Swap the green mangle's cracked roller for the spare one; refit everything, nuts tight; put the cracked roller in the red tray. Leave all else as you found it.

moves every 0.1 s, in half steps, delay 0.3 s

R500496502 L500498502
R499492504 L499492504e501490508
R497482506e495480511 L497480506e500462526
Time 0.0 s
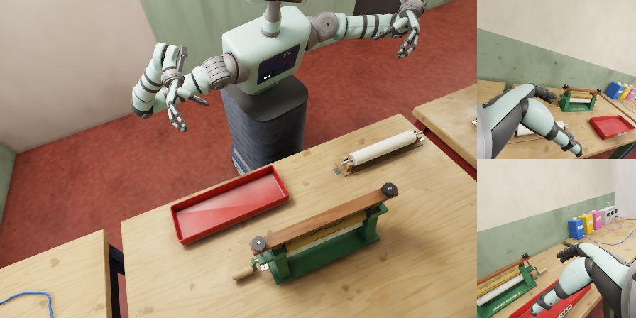C553 R453623382573550453446499416081t513490603i518589604m503590605e386657439 L594622432418546465461501592080t513510603i518411604m503411605e640657516

R497468506498500498500e491462519 L497466506498500498500e495440535
R497456508e489448522 L497456508e493430535
R497450506e490440516 L499450506e492428529
R498448502e491436511 L500446502e491428521
R500450500e491436511 L500450500e490434518
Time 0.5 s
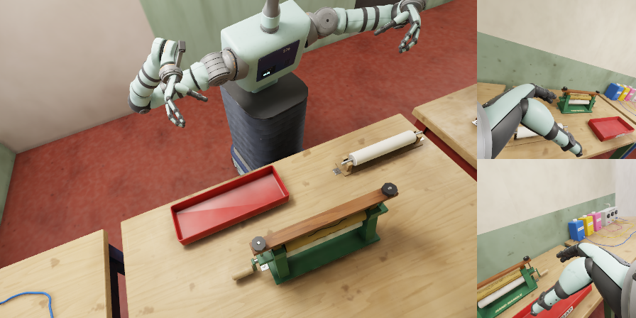C553 R452618382573549452446499416081t513490603i518589604m503590605e385653441 L593616432418546465461502592080t513510603i518411604m503411605e639649521

R500454502e491442511 L500454502e492442515
R500462502e493452511 L500462502e493454511
R500464502e495458507 L500466502e493462507
R500460500e495454507 L500462502e493456507
R498464502e495456507 L500464502e493458507
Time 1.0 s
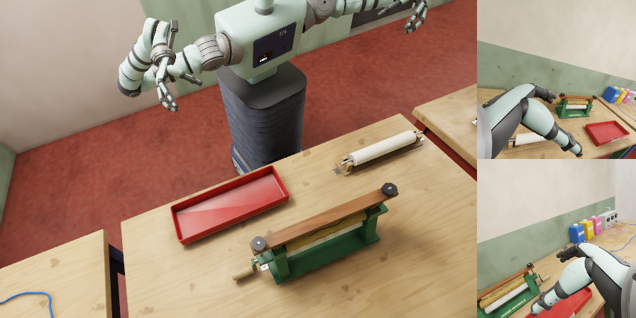C553 R452605383573549452446499416081t513490603i518589604m503590605e383636445 L593603433418546465461502592080t513510603i518411604m503411605e637630527

R498462502e495454507 L500462502e493458505
R500454502e495446507 L500454500e493450505
R500460502e495450507 L500460500e493454505
R500460502e495450505 L500460502e493456505
R500456500e497446505 L500458500e493452505
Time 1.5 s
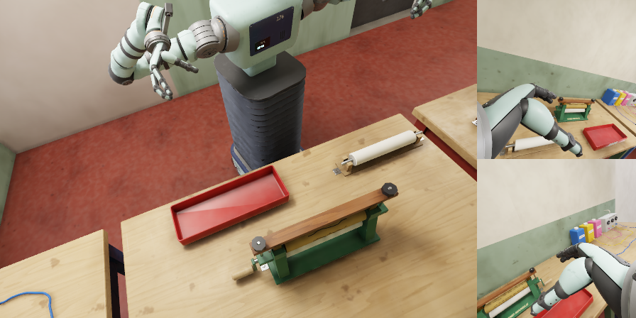C553 R452594382573549452446499416081t513490603i518589604m503590605e381623446 L593593433418546465461502592080t513510603i518411604m503411605e635618529

R500456500e497446505 L500458500e493450505
R500462500e497450505 L502462500e493454505
R502470500500500502500e497458505 L502470500e495460507
R502482500e498474502 L500484500502500502500e497474505
Le499488504
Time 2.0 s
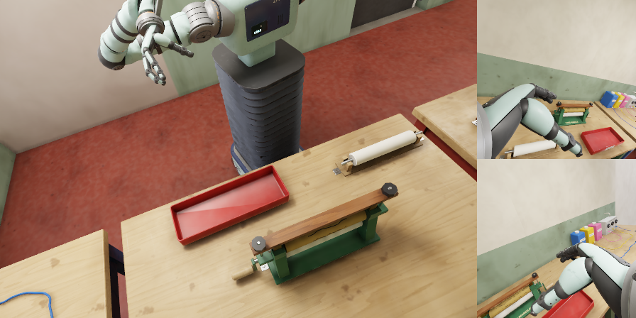C553 R452583382573549452446499416081t513490603i518589604m503590605e380609448 L593582432418546465461502592080t513510603i518411604m503411605e633604531

hold
L500496502
hold
L499494504
B501499499
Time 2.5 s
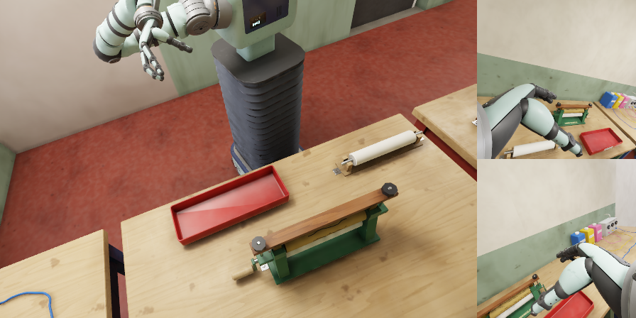C553 R453581381573550453446499416081t513490603i518589604m503590605e379603449 L594580432418545465461501592080t513510603i518411604m503411605e632598532

B507495497
B516488493
B525479488
B534472483
B541467480
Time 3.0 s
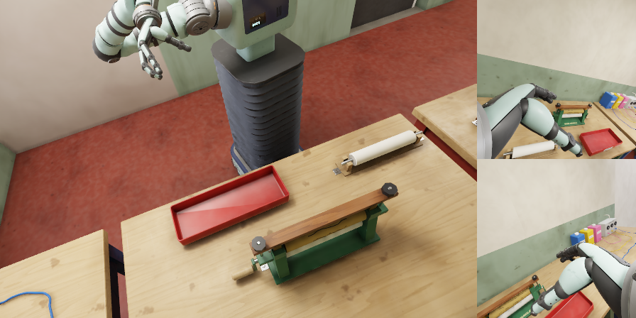C553 R452580381572550452445498416081t513490603i518589604m503590605e379603448 L593579430418545465462501592080t513510603i518411604m503411605e632598530

B545463478
B547461477
B548461476
B546462477
B542465479
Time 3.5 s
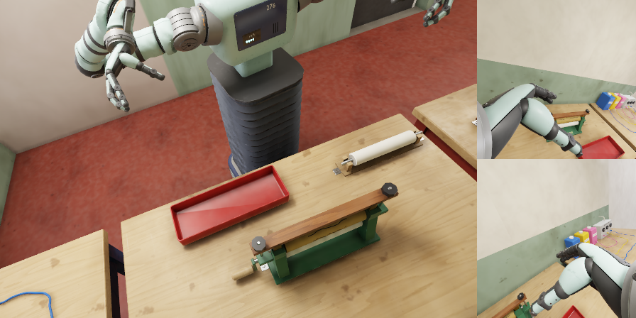C553 R437581356569550447439499420081t513490603i518589604m503590605e370603431 L582580395416545472469501595080t513510603i518411604m503411605e628598496

B537470482
B530476485
R503494510500500500500 B521484490
R506492513 L506496513498500500500 B511491495
hold
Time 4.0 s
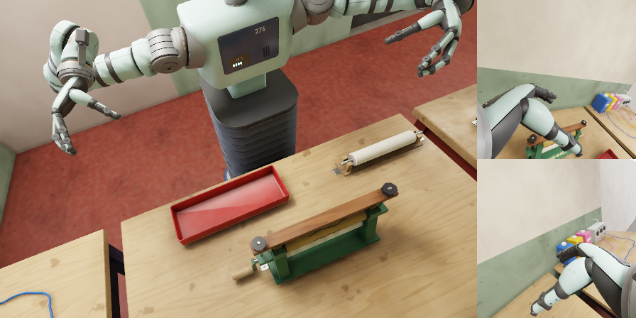C553 R419581331564550442433499425081t513490603i518589604m503590605e358603412 L566580358414546479476501597080t513510603i518411604m503411605e621598455

hold
hold
hold
hold
hold
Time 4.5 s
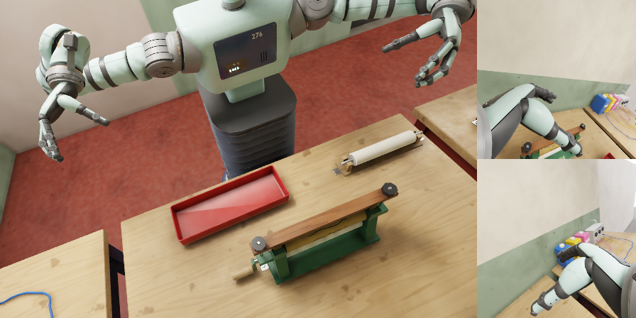C553 R416580329563550441432499426081t513490603i518589604m503590605e355603407 L564579354413545479478502597080t513510603i518411604m503411605e618598446

hold
hold
hold
hold
R524516497514494486500t500501500i500499500m500499500 L501502496501502494500m500501500
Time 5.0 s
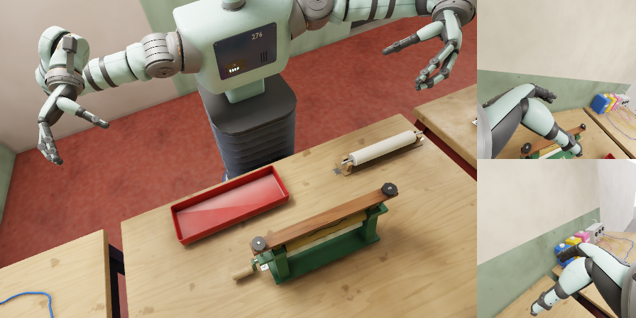C553 R416581328564550441432499426081t513490603i518589604m503590605e355603407 L563580353413546480478501597080t513510603i518411604m503411605e618598445

R547536491532488469500t500502501i500498501m500498500 L503508490502502486500m500501500
R567550487544484457500t500508502i500495501m500497500 L504512485501502482500t500493502i500504501m500502500
R581558489554482450500t500502501i500498501m500497500 L504514483501504478500t500498501i500502501m500502500
R589554498561484445500 L504516483503504475500t500492502i500505501m500504500
R590546508565488442500t500499500i500499500m500498500 L504516485503504475500t500499500i500501500m500502500
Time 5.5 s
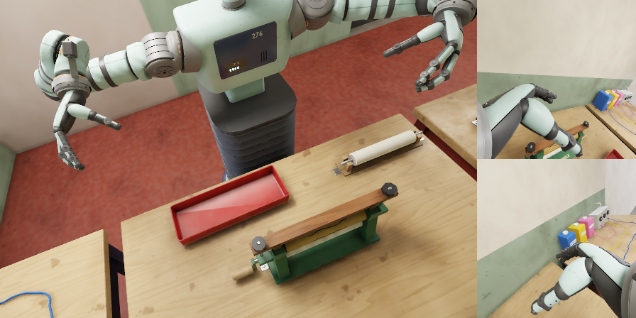C553 R424586327574548453438521424081t513491604i518587605m503588605e356602404 L564581352416552481479502598080t513510603i518411604m503411605e618597444

R587536512567492444500t500501500 L506516485502504473500t500496501i500503501
R583526513569496444500t500502500m500497500 L504516485502504473500t500501500i500499500
R578516509569502446500t500504501i500499500m500498500 L504516483503504475500t500497501i500504501m500502500
R574508508571506448500t500513502i500492501m500495500 L504518483502504473500t500501499i500500499
R567502503571512448500t500503500i500498500m500499500 L504518483502504473500t500494501i500503501m500503500
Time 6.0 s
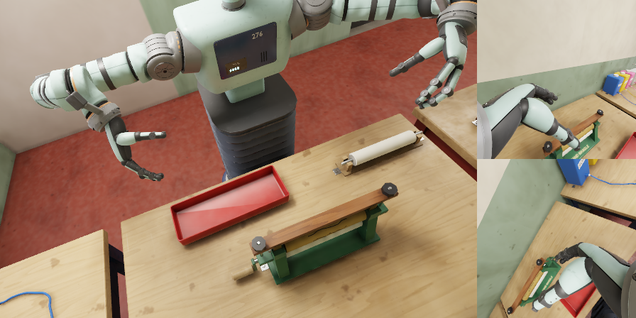C553 R448599329597521485474584453078t513494605i518584606m503585605e360597393 L566587347430570486484503599076t513504605i518416606m503414605e616595437

R560496498571516448500t500513501i500492501m500495500 L504516483503504475500t500480502i500511502m500507501
R555490492570518450500t500495498i500501499m500499500 L504516483503504475500t500500499i500501500m500501500
R551486487572520451500t500501500i500498500m500497500 L504518483502504473500t500492500i500506500m500504500
R545486477572524455500t501515499i500490500m500493500 L502518484500504474500t500511498i500493498m500500499
R540486470573526457500t500498500i500501500m500499500 L502518486500504474500t500506499i500498499m500501500
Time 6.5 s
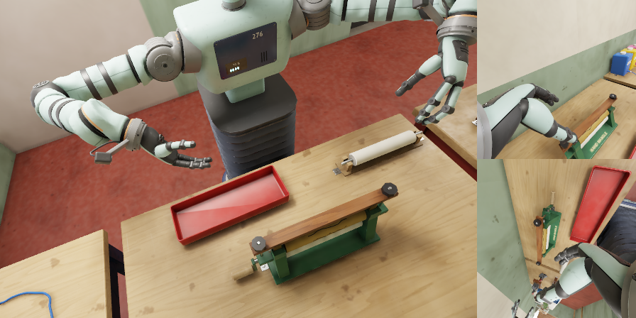C553 R467600328596485476520596519061t513505606i518577606m503580605e365596382 L568593341448585491489503599059t513493607i518423607m504420606e614593429

R533490465573528457500t500506500i500496500m500497500 L502518488503504475500t500496500i500502500m500503500
R529494460573530459500t499492499i500504499m499500500 L502518488503504475500t500503499i500499499m500502500
R526500456571532462500t500504499i500497500m500497500 L500518488502504473500t500501500i500499500
R524506452572534464500t500494499i500501499m500499500 L501520490502504473500t501488500i500508501m500506500
R522512453574534465500t500501500i500497500m500497500 L501520490503504475500t500501499i500501499m500501500
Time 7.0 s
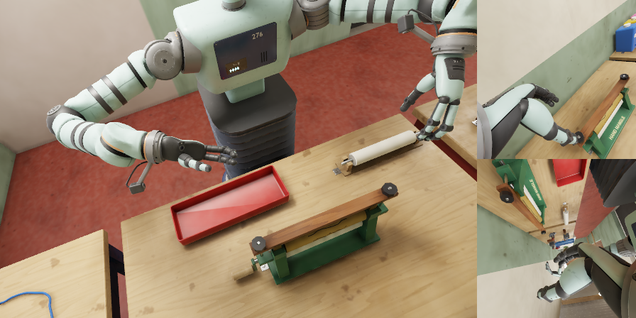C553 R478597319577479440561549562054t513508606i518574606m503576605e371608372 L569600337470595496494503600061t513496606i518422606m504422605e611591423

R520516453574536467500t500498500i500500499m500499500 L501522492503506475500t500501499i500501499m500501500
R516522455572538468500t500502500i500499500 L503522492501508478500i500499499
R512528458570538470500t500510499i500495500m500497500 L503524492500512484500t500494500i500503500m500504500
R511536460569540474500t500499499i500499500m500499500 L503530494501518492500t500499500i500502500m500501500
R511542464568540478500t500509499i500491499m500495499 L503532494500524498500t500494500i500505500m500503500
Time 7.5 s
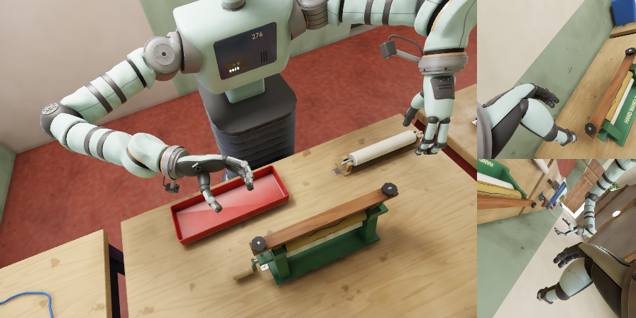C553 R484602304551512415586482548054t513506605i518572605m503573605e377601365 L570606333494600499499501600059t513496605i518424605m504425605e608590417

R512546472568542480500t500497500i500501500m500499500 L503536494500528500500t501485499i500511500m500506500
R513550478568546480500t500499500i500501500m500498500 L503536494500528500500t500499500i500502500m500501500
R514552488568550482500i500502500 L502536498498528500500t500504500i500498500
R516552496568552484500t500501500i500499500m500498500 L502536500498528500500t499506500i500497500m500499500
R519550505567556489500t500505500i500497500m500499500 L502536502500528500500t500503500i500499500
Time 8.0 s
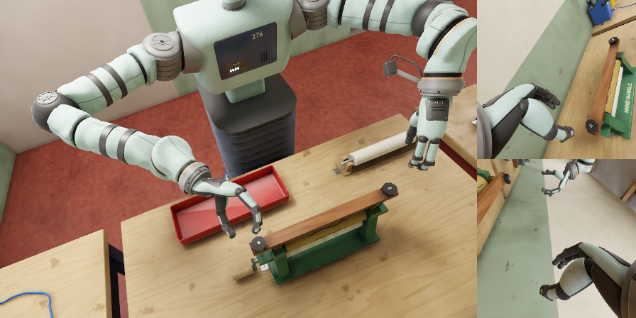C553 R487616294526559424585448489045t513512604i518568605m503570605e387587357 L571616330500600500520500598042t513486605i518433606m504430605e607596415

R520544513563560491500t500501500i500499500m500499500 L500536502500526500500
R521536523560564494500 L498536502500526500500t500496500i500503500m500501500
R524530529556568494500 L500536502500528500500t500499500i500502500m500502500
R525520531548574497500e593476475 L498536502500528500500t500491499i500506499m500503499
R522512529540578498500e598470482 L498534502500524500500t500500499i500501500m500502500e489530491
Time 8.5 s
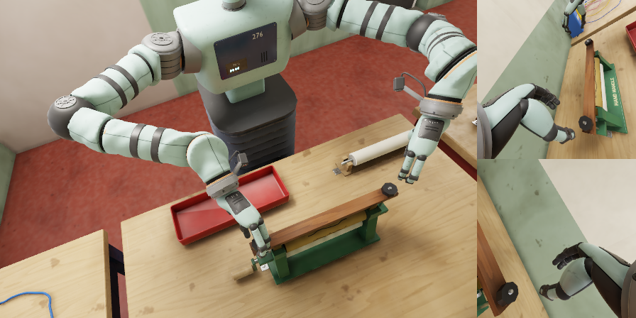C553 R491631295505594466554468422043t513512604i518567605m503568605e402584348 L572627329500600500545500589049t513492605i518430606m504429605e607605415

R515508520526582496500e591472487 L501528504500522500500t500501500
R501510508514582498500 L499526504500520500500t500503500
R485508494502574498500 L498516500500516500500
R476512487494560499500 L496514503500512500500
R481506491494534501500 L496506503
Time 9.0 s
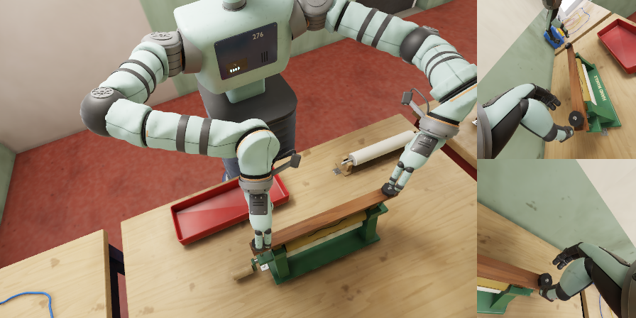C553 R495637302499600502484502401044t513511604i518567605m503568605e425578343 L572637330500600500565500576044t513489604i518433605m504432605e605613414

hold
hold
hold
hold
hold
R497496505 L498494502
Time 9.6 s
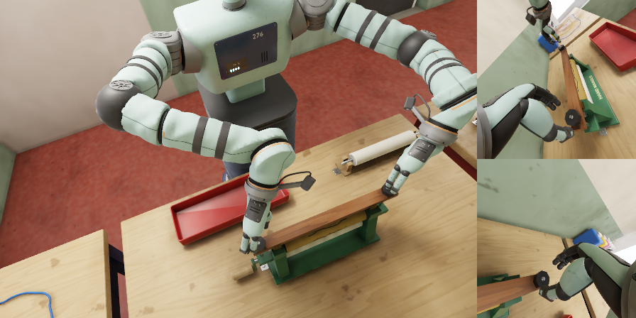C553 R492640300500600500450500413044t513511604i518567605m503568605e435576343 L572640330500600500570500571044t513489604i518433606m504432605e603615414

hold
hold
hold
R498516500t500502500i500498500m500499500 L494516503t500497500i500502500m500501500
R496536499500500498500t501510499i500493500m500497500 L492536501t500489499i500507499m500503499
R494544497t500505500i500495500m500495500 L492542497500502498500t500495500i500505500m500505500
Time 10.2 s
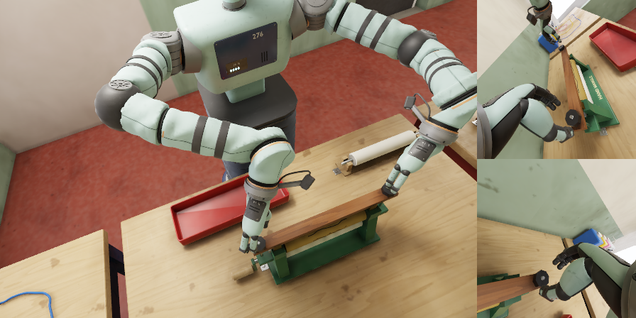C553 R492639300499600500450500413044t513511604i518567605m503568605e434575343 L572639330500600500570500571044t513489604i518433606m504432605e604614414

R494538497t500504500i500495500m500491500 L492540497t500496500i500505500m500510500
R496522501t500503500i500495500m500495500 L496522501t500498500i500504500m500504500
R498506502500502500500t500503500m500495500 Lt500497500i500505500m500505500
Rt500508499i500495499m500498499 Lt500497500i500501500m500503500
R498496502500498500500t502524493i500486496m500493498 L498498502500498500500t501491498i500507498m500503499
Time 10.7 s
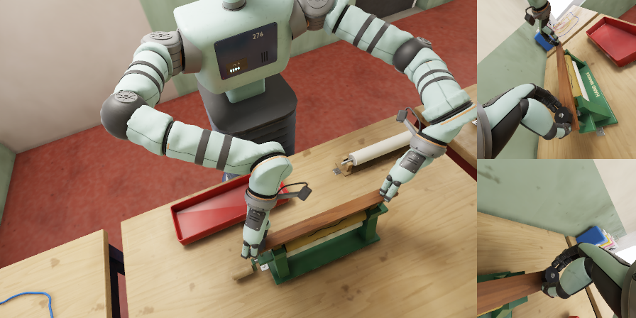C553 R491649299500600500450500413031t513517604i518561605m503561605e434581342 L570649329500600500571500571031t513483604i518439605m504439605e602619414

R498496502500490500500t503531488i499480493m500490496 L498498502500490500500t503472490i499520493m500509496
R496496503500478500500t503533486i499479492m501489496 L498496502500476500500t506457477i499530486m500515493
R496496501500442498500t503534485i499478491m501489496 L498496502500442500500t506457475i499531485m500515494
R496496501500408498500t502537482i499474489m501485495 L498496502500408498500t507458476i499532486m501515495e515494518
R498496500500392498500t499536483i499475490m501487496 L498496500500394498500t510461479i498528488m501513495
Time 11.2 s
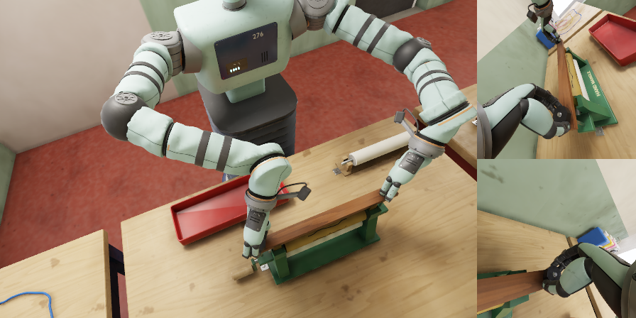C553 R491650299500600500455500411024t514521604i518558605m503558605e434582342 L570650329500600500567500575024t512479604i518441605m503442604e602620414

R500496500500388500500t493530488i499479493m501491497 L500496500498390500500t514467485i497523491m501512496
R500496502498390500500t491523492i495485495m501494498 L504496501498390500500t518473490i498517494m500510497
R500498502498392498500t493516495i492491498m500495499 L506496501500392500500t519479494i499513496m500507498
R496498501500396498500t495510497i496495499m500496499 L502496502500396500500t512486497i501510498m500503500
R495498497500400498500t498507498i498497499m501497499e488548502 L496498501500398498500t505492498i499506498m500499500
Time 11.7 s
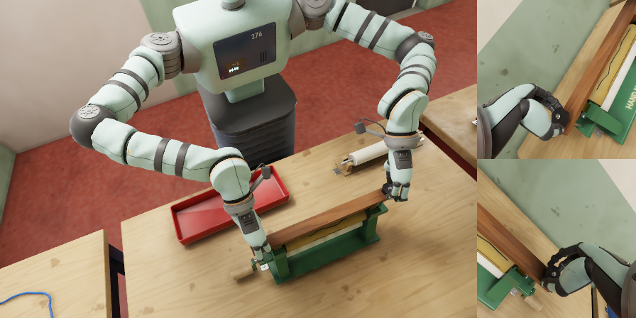C553 R491650300499600501540501408022t516521604i523555605m503557605e414587343 L570650329500600500485500599023t504478603i516443605m503442604e605618416

R495498495500396498500t498505499i499498499m501497499 L496498499500396498500t499495499i499505499m500498501
R497498494500394498500t498505499 L496498499502396498500t498496499e438444434
R499498496499418496500t497510498i499494499m501496499 L498496498502420498500t499492499i499508499m501500500e450432448
R500498498499454496500t497515497i499491498m500495499 L500496500500456498500t502487497i499511498m501503499
R503496495500482500500t498506499i499496499m500498499 L502496498500482500500t502494499i500504499m500502499e484476486
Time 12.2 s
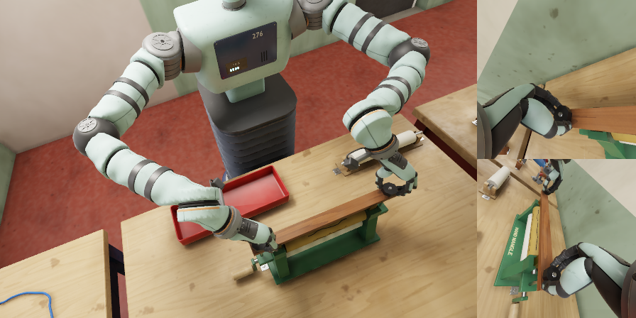C553 R491649300499600500598501482026t514519604i519558605m503558605e408597344 L570650329500600500409500542026t514480604i518440605m503442605e594613402

R509496491t499499500i500499500m499500500 L505496491502496502500t502500500i500499500m499501500
R518498483500504500500t499499500i500501500m500501500 L512496482502504502500t502500500i500498500m500499500
R527498478500508500500m500501500 L521498475500508500500i500499500m500499500
R536498483500510500500m500502500 L531500477500510500500t503497500i500498500
R546496498500510500500t498503499i500503500m500503500 L540498486500512500500t502497499i500497500m500497500
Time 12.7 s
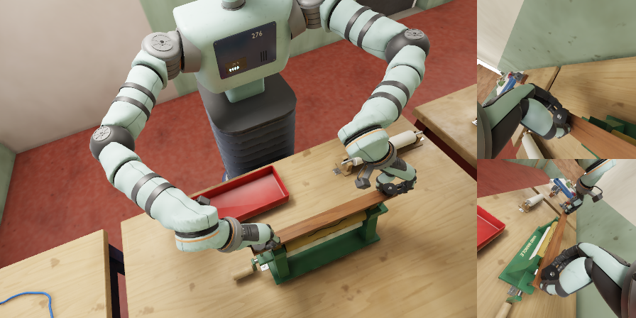C553 R492649299500600500599500513029t517517605i519558605m503557605e415603342 L571649328500600500401500513029t511483605i517441605m502442605e587602394

R545494516500510500500t500501499i500505500m500505500 L543496504500512500500t500500499i500495500m500495500
R532492530498512500500 L536496523500512500500
R514492538498512498500t504501500m500503500 L517496534500512500500
R494494541500512498500t507500500 L501496538500512500500t496502500
R476496532500512500500t508496501 L483496535500512500500t494504500
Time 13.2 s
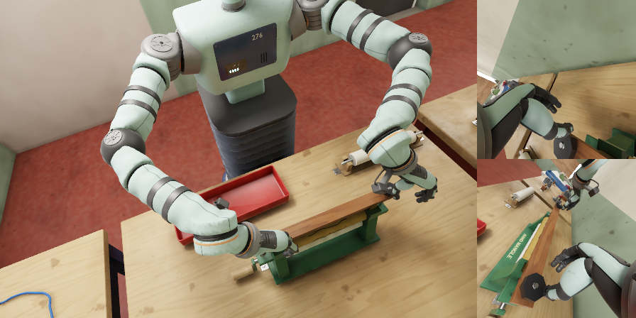C553 R501650296500600500600500504037t510513604i519562605m503562605e422602341 L579649323501600500403501522034t517484604i517437606m503438605e589604396

R464498519500512500500t507493501 L467496527500512500500t494507501
R462500499502512500500t504492501 L459498510502512500500t496509501
R463500481502512500500t501492501 L458500492502512500500t499510501
R475498469502510500500t498496500 L468500476502510502500t502509501
R491498465500510500500t495497500 L481498466502510502500t505506501
